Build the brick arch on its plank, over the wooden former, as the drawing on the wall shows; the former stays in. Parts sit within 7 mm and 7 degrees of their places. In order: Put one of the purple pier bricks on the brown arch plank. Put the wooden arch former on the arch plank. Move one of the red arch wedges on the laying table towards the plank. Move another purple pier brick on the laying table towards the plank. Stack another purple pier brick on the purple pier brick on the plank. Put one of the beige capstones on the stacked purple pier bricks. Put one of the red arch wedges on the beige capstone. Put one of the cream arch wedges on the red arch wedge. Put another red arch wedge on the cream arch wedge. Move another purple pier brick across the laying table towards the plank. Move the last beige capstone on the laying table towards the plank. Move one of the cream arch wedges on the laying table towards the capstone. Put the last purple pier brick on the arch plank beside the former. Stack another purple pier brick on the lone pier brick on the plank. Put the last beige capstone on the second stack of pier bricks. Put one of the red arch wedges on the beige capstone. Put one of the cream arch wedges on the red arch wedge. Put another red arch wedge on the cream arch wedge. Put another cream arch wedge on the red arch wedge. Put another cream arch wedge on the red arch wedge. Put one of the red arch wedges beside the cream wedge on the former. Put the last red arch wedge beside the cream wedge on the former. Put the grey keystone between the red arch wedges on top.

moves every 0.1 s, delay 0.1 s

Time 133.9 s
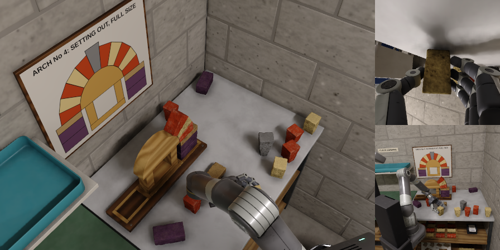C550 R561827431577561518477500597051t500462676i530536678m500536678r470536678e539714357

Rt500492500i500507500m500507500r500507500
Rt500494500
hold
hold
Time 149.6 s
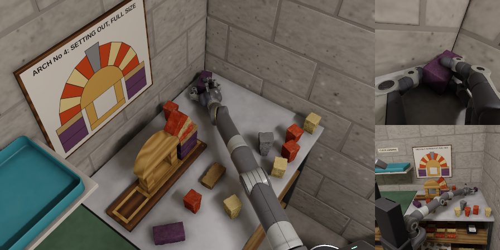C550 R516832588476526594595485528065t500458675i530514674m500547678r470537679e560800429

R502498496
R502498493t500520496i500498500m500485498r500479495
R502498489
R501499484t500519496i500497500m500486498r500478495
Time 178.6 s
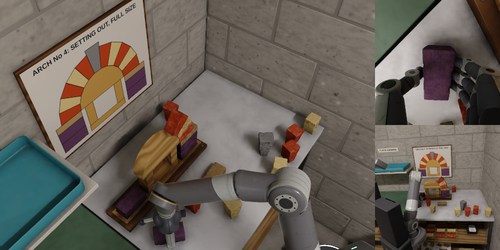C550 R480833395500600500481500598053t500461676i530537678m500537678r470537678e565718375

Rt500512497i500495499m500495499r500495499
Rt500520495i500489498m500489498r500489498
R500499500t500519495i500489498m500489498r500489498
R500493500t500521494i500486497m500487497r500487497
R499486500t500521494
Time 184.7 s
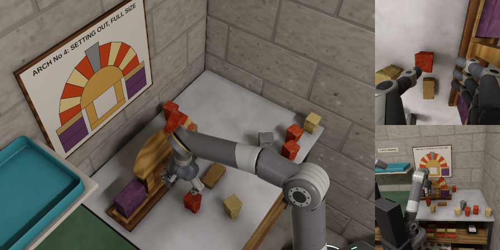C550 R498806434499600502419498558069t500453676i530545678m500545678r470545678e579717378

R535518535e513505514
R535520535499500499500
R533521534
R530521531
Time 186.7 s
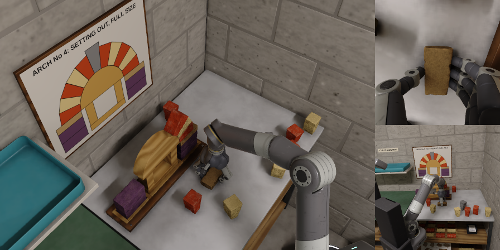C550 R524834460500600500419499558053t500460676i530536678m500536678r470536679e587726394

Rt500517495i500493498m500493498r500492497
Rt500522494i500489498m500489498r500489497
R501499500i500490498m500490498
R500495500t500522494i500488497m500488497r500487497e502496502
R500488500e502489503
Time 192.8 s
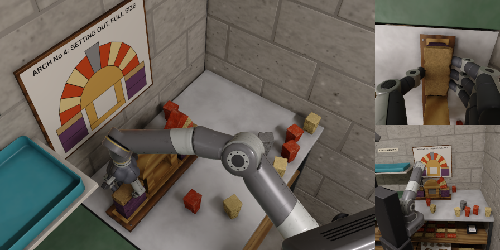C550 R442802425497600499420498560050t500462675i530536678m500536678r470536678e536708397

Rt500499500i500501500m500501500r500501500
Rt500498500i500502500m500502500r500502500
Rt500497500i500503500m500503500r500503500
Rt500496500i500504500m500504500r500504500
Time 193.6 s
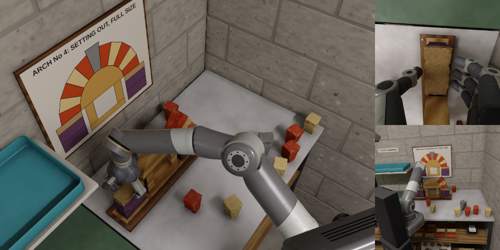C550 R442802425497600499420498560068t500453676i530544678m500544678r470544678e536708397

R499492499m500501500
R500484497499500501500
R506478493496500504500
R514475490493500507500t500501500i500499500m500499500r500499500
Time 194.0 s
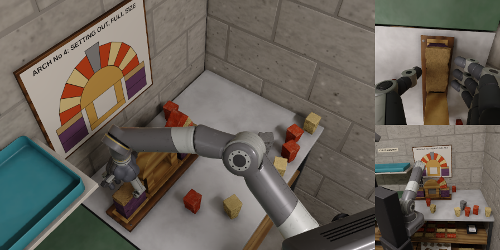C550 R443796423494600497420497560069t500453676i530545678m500545678r470545678e539705397

R524476486490500510500t500504500i500498500m500498500r500498500
R533481481488500512500t500500501i500499500m500499500r500499500
R538486481487500513500t500500501e555470500
R540490484486500513500t500499500e549472492
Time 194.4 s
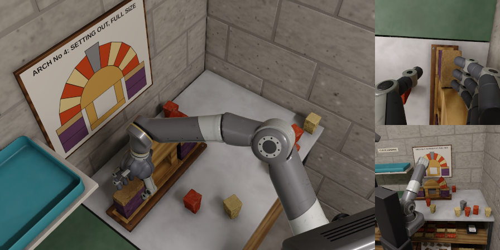C550 R457787415475594479421492561067t500454676i530544678m500544678r470544678e560692398

R541497491485501513500e545480494
R542502500485501512500e541490502
R541507509485500512500e540503515
R539510514484500512500
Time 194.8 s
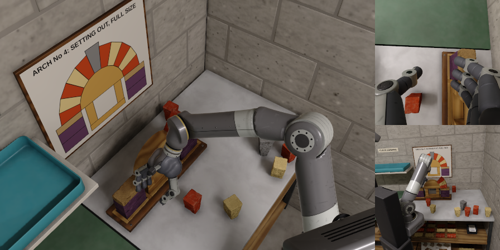C550 R475788415458582461423491564067t500454676i530544678m500544678r470544678e579687398

R538513519484501512500
R538514522484501511500
R537515522484500511500
R536516523484500511500
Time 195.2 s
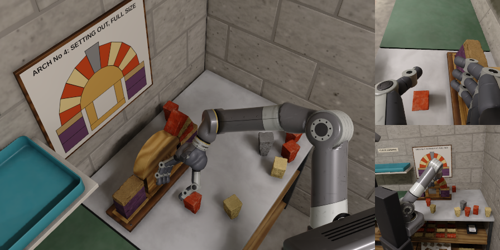C550 R489793423446564446425493566067t500454676i530544678m500544678r470544678e597700412

R536518524485501511500
R535518523485501511500
R532519520485500510500
R528519519486500510500
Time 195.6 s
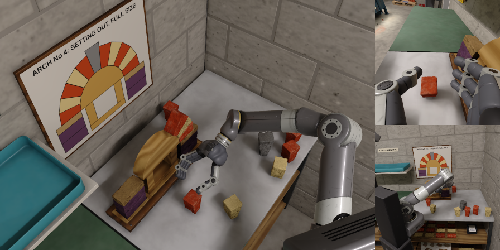C550 R504800432436540434427496568067t500454676i530544678m500544678r470544678e612720423

R522517514489500508500
R515515509492500505500
R507509504496499503500
hold
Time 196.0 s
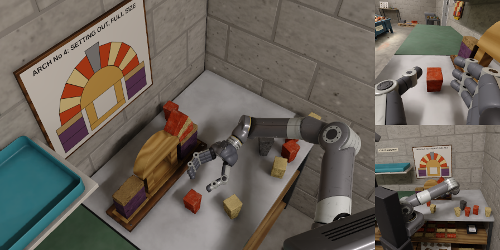C550 R511806437433526430427497568067t500454676i530544678m500544678r470544678e616735427

R500500499500500500500
hold
R500501500
R497507497
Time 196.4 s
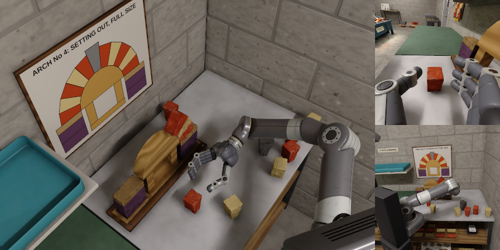C550 R511807437433525430427497568067t500454676i530544678m500544678r470544678e616735427

R494514493
R492521490
R492527488
R491528487
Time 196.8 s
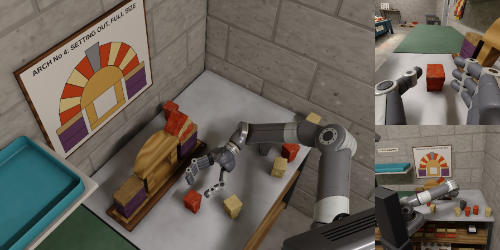C550 R508816433433525430427497568067t500454676i530544678m500544678r470544678e615740429

R491527487
R492523489
R493519491t500503500i500496500m500496500r500497500
R495514494t500512500i500488500m500488500r500488500
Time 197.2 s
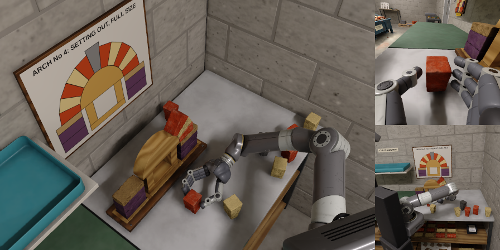C550 R505826428433525430427497568066t500454676i530543678m500543678r470543678e612746431

R497510495i500488500m500488500r500488500
R499505498t500512500i500494500m500489500r500489500
R500502499t500504499i500498499m500498499r500498499
Rt500512497i500494498m500495498r500496498
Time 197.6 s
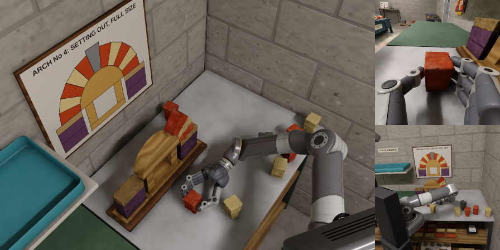C550 R504828426433525430427497568049t500462676i530534678m500534678r470534678e612748431

Rt500520493i500490497m500491497r500492497
R500500501t500521493i500489497m500490497r500490497
R500494500t500522493i500487497m500487497r500488497
R500487500501499499500r500488498
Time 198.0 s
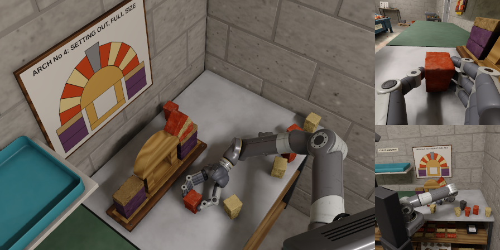C550 R504827426434526430427497568046t500464675i530534678m500534678r470534677e612747431

R498479499503500498500
R495474497505500496500
R490473495508500494500e496462491
R486475493511500493500
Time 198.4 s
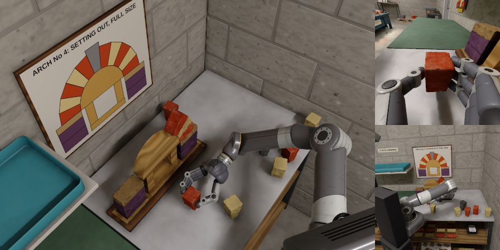C550 R501818425435535432427496568046t500464675i530534678m500534678r470534678e611734428

R486479493510500494500
R487484494508500494500
R492491497505500497500
R497496498
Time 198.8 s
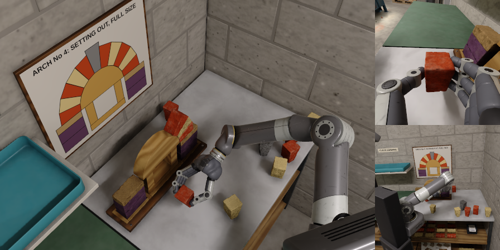C550 R496812423439549438426494567046t500464675i530534678m500534678r470534678e606720424

R501499501500501500500
R501499501
hold
R499498499
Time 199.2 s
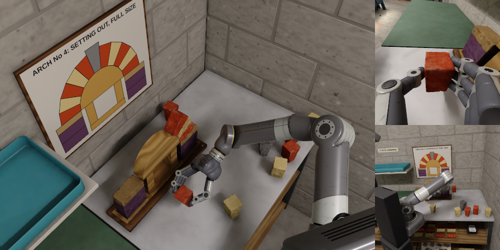C550 R496812423438549438427494568046t500464675i530534678m500534678r470534678e607720424

R493493497503500498500
R485487493507500495500
R478482489511500493500
R475479488513500491500
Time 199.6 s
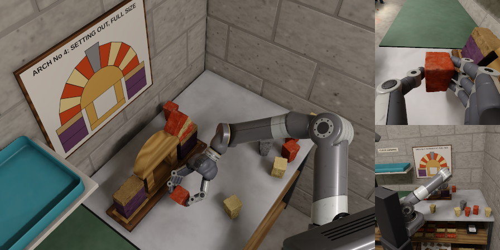C550 R490807421442558443426492567046t500464675i530534678m500534678r470534678e601710419

R474477488514500490500
R473477489515500490500
R473479489515500490500
R473479489515500490500
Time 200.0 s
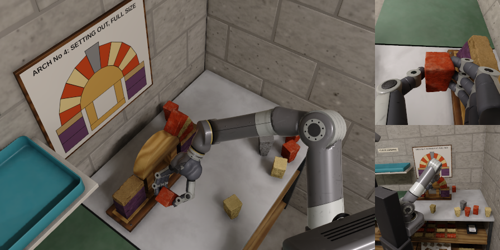C550 R478798416453578459425489565046t500464675i530534678m500534678r470534678e585692405

R473479491515500490500
R472480493515500489500
R471482496515500489500
R469484499514500489500
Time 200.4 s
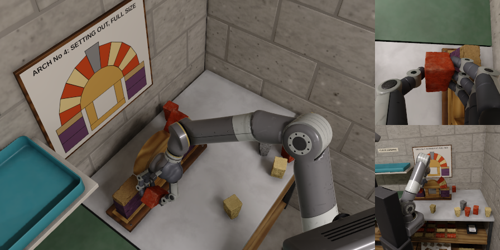C550 R464790413469593480423488562046t500464675i530534678m500534678r470534678e569683390

R468487504514501489500
R467490508515501489500
R468495512515500489500
R468498515514500489500
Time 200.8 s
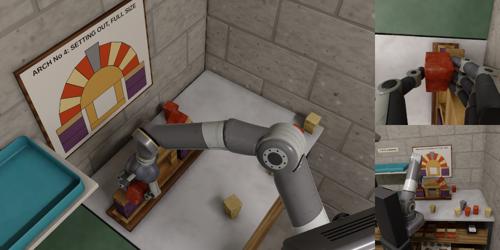C550 R452786417483599499421488561046t500464675i530534678m500534678r470534678e550686384

R471500515512500489500
R475501512511501489500
R485504510509501493500
R495508508505500496500
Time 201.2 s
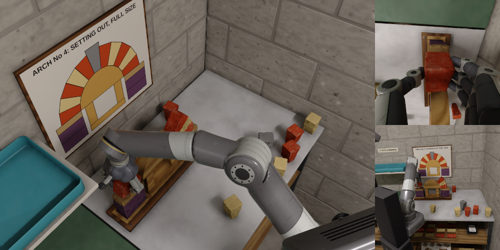C550 R441787422499599515420490559046t500464675i530534678m500534678r470534678e534696380

R502506507
R501503503501500500500
hold
hold
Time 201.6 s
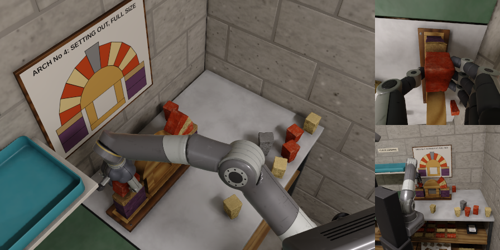C550 R441789424500599516420490559046t500464675i530534678m500534678r470534678e532697381

R503504503
R505509506500499501500
R505510506
R505507505
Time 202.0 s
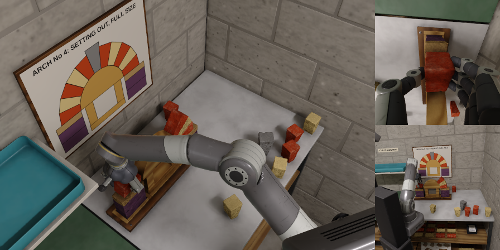C550 R442792426499599516420489559046t500464675i530534678m500534678r470534678e533697382

R503505503
R502504502t500516496i500491498m500491498r500491498
R501502501t500506499i500497500m500497500r500497500
R501500500t500499500i500501500m500501500r500501500
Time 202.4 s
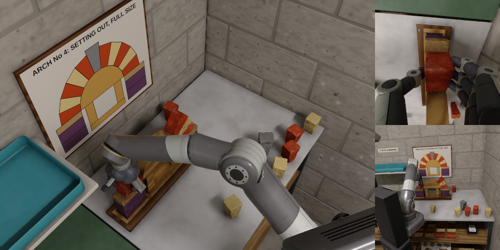C550 R443795427498599516420489559050t500462676i530535678m500535678r470535678e533698383

R501500500t500498500i500502500m500502500r500502500
Rt500497500i500503500m500503500r500503500
Rt500496500i500504500m500504500r500504500
Rt500492500i500507500m500507500r500507500
Rt500494500
hold
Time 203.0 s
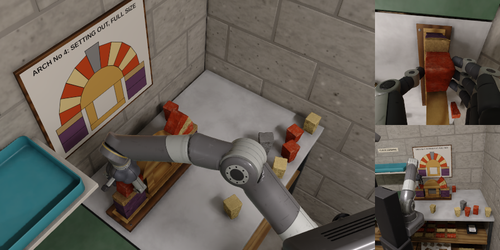C550 R443795427499599516420489559062t500456676i530542678m500542678r470542678e533698383

hold
R499492497
R497484495
R494474492
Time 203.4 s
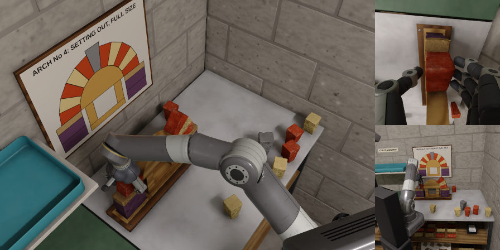C550 R443792426499599516420489559065t500455676i530543678m500543678r470543678e533697382

R495469492500498499500t500497500i500503500m500503500r500503500
R505472498501492498500
R516478504501485497500i500502500m500502500r500502500
R523483505502483495500
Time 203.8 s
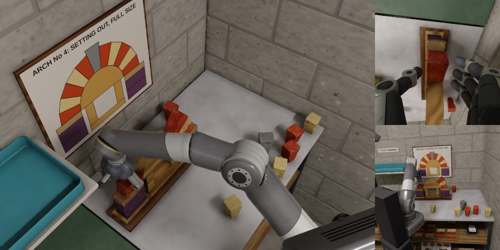C550 R443780424499598517415490551069t500453676i530545678m500545678r470545678e537692379

R524487504503483494500
R524492502502483493500
R526495503502483493500
R527497502503483493500
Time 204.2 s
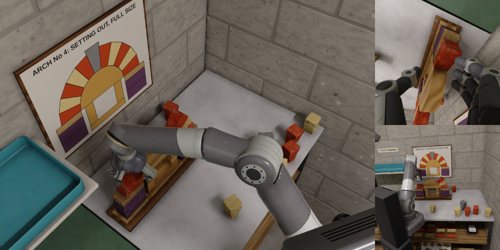C550 R454775426503598521404497526070t500452675i530545678m500545678r470545678e544686377

R528497501503484492500
R527498501502484492500e516491497
R527500503502484492500
R528502504502484491500
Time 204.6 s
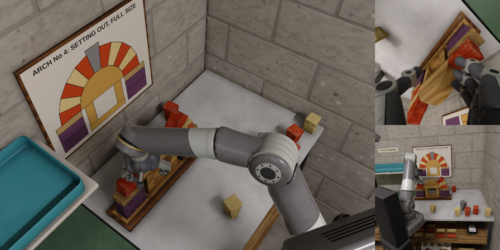C550 R468775427508596527400509497070t500452675i530545678m500545678r470545678e552681375

R528502503502484491500
R527504504502485491500
R528504506502485490500
R528505506501485490500
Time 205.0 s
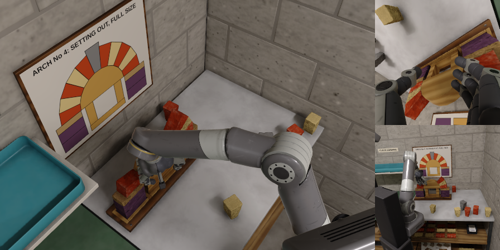C550 R481776429514594532406523474070t500452675i530545678m500545678r470545678e557677372

R528505506501485490500
R528506506501485490500
R527507507500485490500
R527507507500485489500
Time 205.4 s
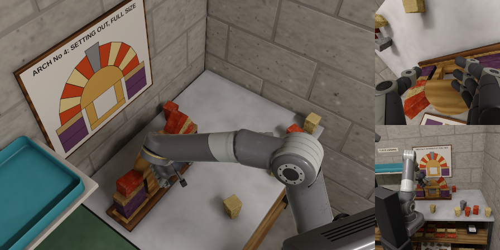C550 R492778431519591537418535455070t500452675i530545678m500545678r470545678e562675369

R528506507500485489500
R528506507500486489500
R528507508500486489500
R528508508499486489500
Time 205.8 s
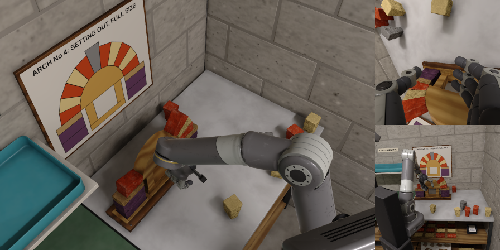C550 R506782435525587542440548436070t500452675i530545678m500545678r470545678e565673367

R528507507499486488500
R527507508499486488500
R527507508499487488500
R528507508499487488500
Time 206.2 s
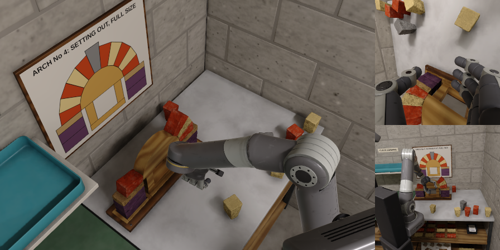C550 R518785439531583547465556425070t500452675i530545678m500545678r470545678e568672366

R528507507498487488500
R528507507498487487500
R527507508498487487500
R527508508498487487500
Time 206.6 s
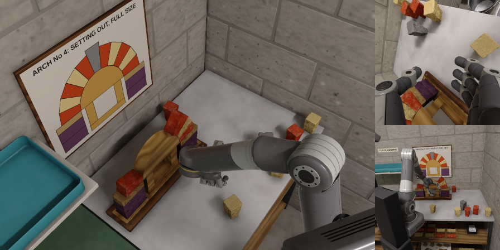C550 R529788442536578551489558419070t500452675i530545678m500545678r470545678e569671366

R528508508497488487500
R528507508497488487500
R528507508497488487500
R527508507497488487500
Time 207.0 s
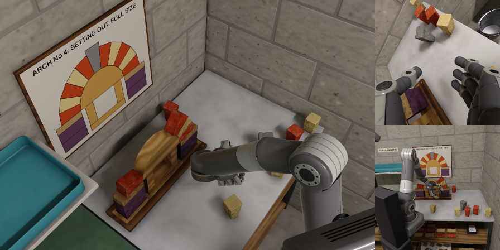C550 R542791446541573555516553417070t500452675i530545678m500545678r470545678e571671366

R527508508497488486500
R527508508496489486500
R528508508496489486500
R528508508496489486500
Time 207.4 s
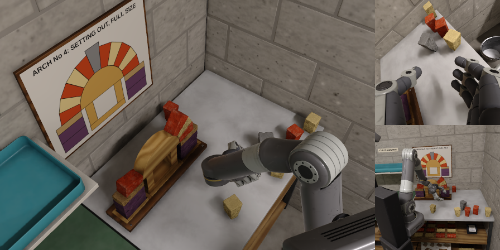C550 R556795450546566559544540420070t500452675i530545678m500545678r470545678e571672369

R528508507496490486500
R528508507496490486500
R528508508496490485500
R527509508495491485500e500505515
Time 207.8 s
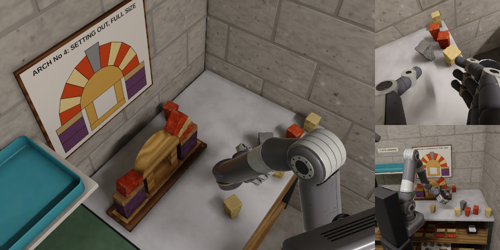C550 R567798453550561562562525426070t500452675i530545678m500545678r470545678e570674372

R527510507495491485500
R528510507495491485500
R527510507495491485500
R526511507496491486500
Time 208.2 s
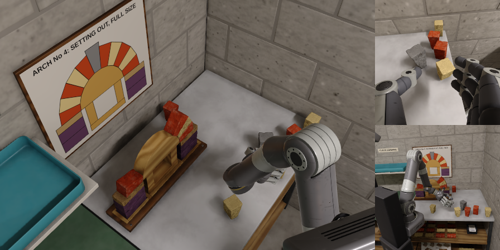C550 R581803457555553565577500436070t500452675i530545678m500545678r470545678e569677379

R524512506496492487500
R519511505496494490500
R514509503498496492500
R507506501
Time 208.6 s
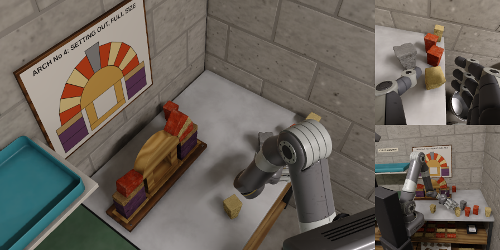C550 R589807459556548568581485444070t500452675i530545678m500545678r470545678e567681386

R502502500500500499500
hold
hold
R500510503
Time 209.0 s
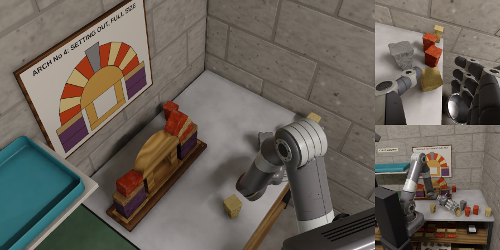C550 R590808459557547568581483444070t500452675i530545678m500545678r470545678e567681387

R501520505
R501528506
R502530506
R502528505e493523525
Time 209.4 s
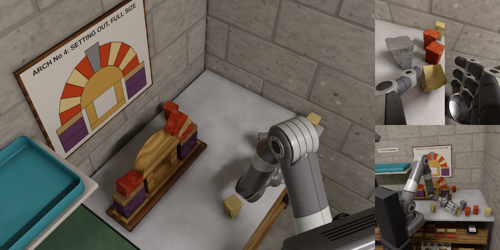C550 R591819462557547568581483444070t500452675i530545678m500545678r470545678e562690397

R501525504t500504500i500496500m500496500r500496500
R501518504t500512500i500488500m500488500r500488500
R501512502i500488500m500488500r500488500
R500506501t500507500i500495500m500495500r500495500
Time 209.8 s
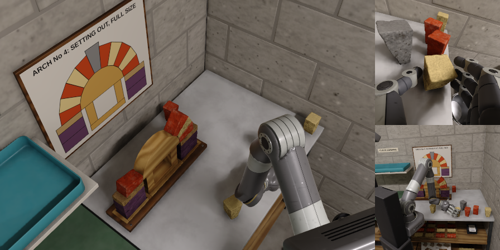C550 R591828463557547568581483444054t500460676i530536678m500536678r470536678e560698404

Rt500504499r500499499
Rt500512497i500496498m500496498r500495498
Rt500520495i500490498m500490498r500490498
R501499499t500520495i500490498m500490498r500490498
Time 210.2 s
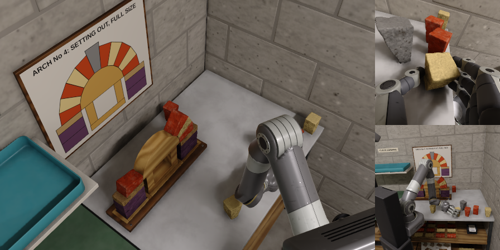C550 R591828464556547568581483444051t500462675i530536678m500536678r470536678e560698404

R500491500t500522495i500487498m500488498r500487498
R499483500m500487498
R497477498502502504500t500522494m500488498
R492475497503504509500i500489498
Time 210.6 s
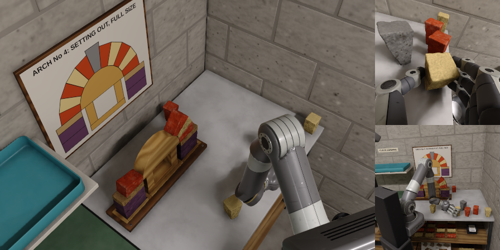C550 R591824463556547568581484444050t500462676i530534678m500535678r470535678e562692399

R487476496504506512500
R484479495505507514500
R484484494505507512500
R486488495504505510500
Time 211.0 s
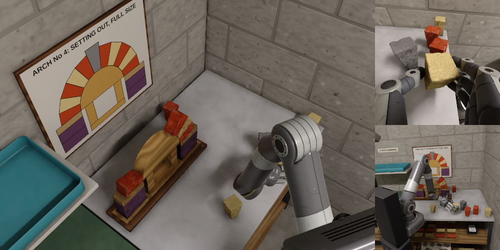C550 R584814461553553566576505435050t500462676i530534678m500535678r470535678e567683390

R491493498502503506500
hold
hold
hold
